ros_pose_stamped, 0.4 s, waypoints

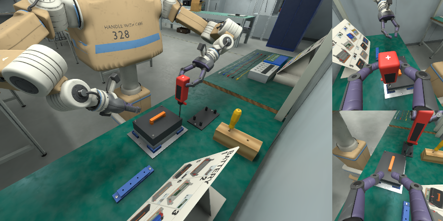R 349 -203 242, -19 75 -64, 97 25 0, 15, tips 0 -16 146, 0 16 146. L 408 11 290, -11 -87 -48, -99 13 0, 35, tips 0 28 147, 0 -23 144. Base. Camera 738 -422 578, -55 55 -63, 70 71 2
right_pose: {position: {x: 0.3487, y: -0.2029, z: 0.2425}, orientation: {x: -0.554, y: -0.716, z: -0.261, w: 0.336}}
right_gripper: {position: 0.0155}
right_thumb: {thumb_x: 0.0000, thumb_y: -0.0163, thumb_z: 0.1461}
right_index: {index_x: 0.0000, index_y: 0.0158, index_z: 0.1465}
left_pose: {position: {x: 0.4083, y: 0.0113, z: 0.2902}, orientation: {x: 0.567, y: -0.645, z: 0.338, w: 0.384}}
left_gripper: {position: 0.0349}
left_thumb: {thumb_x: 0.0000, thumb_y: 0.0283, thumb_z: 0.1467}
left_index: {index_x: 0.0000, index_y: -0.0232, index_z: 0.1441}
base: {forward: 0.0000, left: 0.0000, turn_left: 0.000}

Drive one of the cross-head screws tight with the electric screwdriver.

right_pose: {position: {x: 0.3482, y: -0.2024, z: 0.2427}, orientation: {x: -0.554, y: -0.716, z: -0.261, w: 0.336}}
right_index: {index_x: 0.0000, index_y: 0.0154, index_z: 0.1464}
left_pose: {position: {x: 0.4067, y: 0.0130, z: 0.2920}, orientation: {x: 0.623, y: -0.591, z: 0.376, w: 0.349}}
left_gripper: {position: 0.0205}
left_thumb: {thumb_x: 0.0000, thumb_y: -0.0042, thumb_z: 0.1324}
left_index: {index_x: 0.0000, index_y: 0.0147, index_z: 0.1261}
